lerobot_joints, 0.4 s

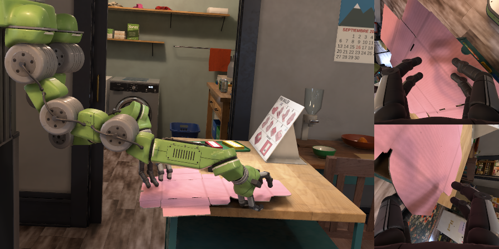R joints 7 33 33 20 70 -67 -53, 783 -120 899, 58 59 -56, 39 40 83, 59, tips 18 -38 147, 18 37 147, -18 38 147, -18 -37 147. L joints -18 -30 51 97 51 -107 6, 453 -4 891, 36 -43 -83, -53 64 -56, 59, tips 19 38 146, 18 -38 147, -18 -38 147, -18 40 147. Torso joints 693. Base. Camera 459 -1463 1364, 5 98 -18, 100 -4 6
{"right_j1.pos": 7.2, "right_j2.pos": 32.6, "right_j3.pos": 32.8, "right_j4.pos": 20.0, "right_j5.pos": 70.2, "right_j6.pos": -66.7, "right_j7.pos": -53.0, "right_grip.pos": 47, "right_thumb_x.pos": 18.4, "right_thumb_y.pos": -37.9, "right_thumb_z.pos": 147.1, "right_index_x.pos": 18.4, "right_index_y.pos": 37.5, "right_index_z.pos": 146.8, "right_middle_x.pos": -18.4, "right_middle_y.pos": 37.8, "right_middle_z.pos": 146.8, "right_ring_x.pos": -18.4, "right_ring_y.pos": -37.3, "right_ring_z.pos": 146.8, "left_j1.pos": -18.4, "left_j2.pos": -30.0, "left_j3.pos": 50.7, "left_j4.pos": 97.2, "left_j5.pos": 51.0, "left_j6.pos": -106.6, "left_j7.pos": 5.9, "left_grip.pos": 47, "left_thumb_x.pos": 18.7, "left_thumb_y.pos": 37.8, "left_thumb_z.pos": 146.3, "left_index_x.pos": 18.4, "left_index_y.pos": -37.7, "left_index_z.pos": 146.6, "left_middle_x.pos": -18.4, "left_middle_y.pos": -37.7, "left_middle_z.pos": 146.6, "left_ring_x.pos": -18.4, "left_ring_y.pos": 39.9, "left_ring_z.pos": 147.3, "t1.pos": 693.4, "forward.pos": 0.0, "left.pos": 0.0, "turn_left.pos": 0.0}

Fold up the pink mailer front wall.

{"right_j1.pos": 7.2, "right_j2.pos": 32.4, "right_j3.pos": 33.1, "right_j4.pos": 20.1, "right_j5.pos": 70.2, "right_j6.pos": -66.8, "right_j7.pos": -52.8, "right_grip.pos": 47, "right_thumb_x.pos": 18.3, "right_thumb_y.pos": -37.9, "right_thumb_z.pos": 146.1, "right_index_x.pos": 18.4, "right_index_y.pos": 37.9, "right_index_z.pos": 146.9, "right_middle_x.pos": -18.4, "right_middle_y.pos": 37.9, "right_middle_z.pos": 146.9, "right_ring_x.pos": -18.4, "right_ring_y.pos": -37.8, "right_ring_z.pos": 147.0, "left_j1.pos": -9.5, "left_j2.pos": -15.4, "left_j3.pos": 49.3, "left_j4.pos": 82.9, "left_j5.pos": 60.5, "left_j6.pos": -108.2, "left_j7.pos": -5.7, "left_grip.pos": 48, "left_thumb_x.pos": 18.7, "left_thumb_y.pos": 37.7, "left_thumb_z.pos": 146.3, "left_index_x.pos": 18.4, "left_index_y.pos": -38.0, "left_index_z.pos": 146.6, "left_middle_x.pos": -18.4, "left_middle_y.pos": -38.0, "left_middle_z.pos": 146.6, "left_ring_x.pos": -18.4, "left_ring_y.pos": 38.9, "left_ring_z.pos": 146.3, "t1.pos": 693.5, "forward.pos": 0.2, "left.pos": 0.0, "turn_left.pos": 0.0}
